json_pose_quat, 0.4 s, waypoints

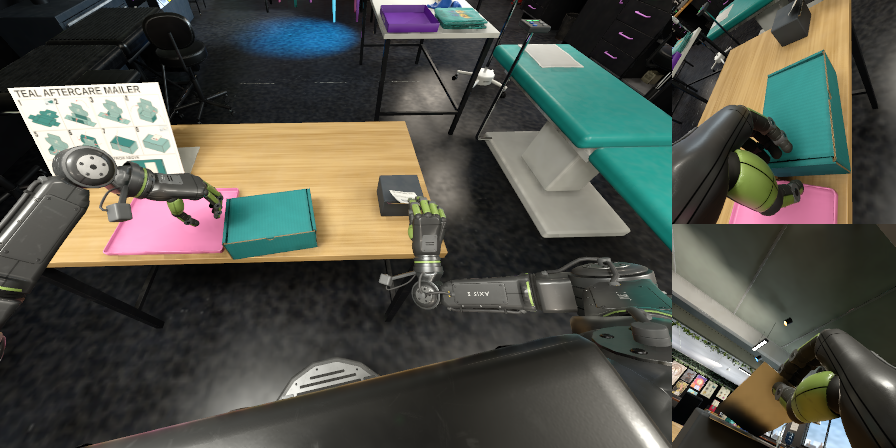R 468 -290 928, 97 -17 -17, 17 -3 99, 0, tips 17 47 121, 20 56 125, 5 54 125, -12 48 119, -27 52 108. L 506 217 958, 0 -1 -100, -39 92 -1, 33, tips 15 -23 124, 21 -71 125, 4 -71 125, -13 -72 122, -27 -74 109. Base. Head -11 54. Camera 94 -14 1431, 57 -11 -81, -20 -98 0
{"right": {"position": [0.468, -0.290, 0.928], "rotation": [0.492, 0.586, 0.492, 0.416], "gripper": 0.000, "thumb": [0.017, 0.047, 0.121], "index": [0.020, 0.056, 0.125], "middle": [0.005, 0.054, 0.125], "ring": [-0.012, 0.048, 0.119], "little": [-0.027, 0.052, 0.108]}, "left": {"position": [0.506, 0.217, 0.958], "rotation": [0.001, 0.199, -0.980, 0.005], "gripper": 0.033, "thumb": [0.015, -0.023, 0.124], "index": [0.021, -0.071, 0.125], "middle": [0.004, -0.071, 0.125], "ring": [-0.013, -0.072, 0.122], "little": [-0.027, -0.074, 0.109]}, "base": [0.000, 0.000, 0.000], "head": [-0.197, 0.948]}

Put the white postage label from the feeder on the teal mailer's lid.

{"right": {"position": [0.441, -0.285, 1.003], "rotation": [0.503, 0.577, 0.485, 0.424], "thumb": [0.019, 0.075, 0.103], "index": [0.019, 0.030, 0.111], "middle": [0.004, 0.044, 0.119], "ring": [-0.012, 0.047, 0.119], "little": [-0.028, 0.052, 0.108]}, "left": {"position": [0.578, 0.210, 0.963], "rotation": [-0.001, 0.074, -0.997, 0.001], "thumb": [0.015, -0.022, 0.124]}}
